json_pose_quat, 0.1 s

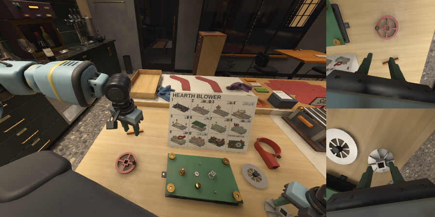R 386 -348 51, 1 0 -100, -51 -86 0, 44. L 408 261 183, 0 1 -100, 6 100 1, 44. Base. Camera 184 30 560, 71 27 -65, 36 -93 0
{"right": {"position": [0.386, -0.348, 0.051], "rotation": [0.001, -0.965, 0.263, -0.003], "gripper": 0.044}, "left": {"position": [0.408, 0.261, 0.183], "rotation": [0.001, 0.028, 1.000, 0.003], "gripper": 0.044}, "base": [0.000, 0.000, 0.000]}

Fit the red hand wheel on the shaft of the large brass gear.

{"right": {"position": [0.385, -0.349, 0.033], "rotation": [-0.001, -0.966, 0.259, -0.001]}, "left": {"position": [0.408, 0.260, 0.183]}}
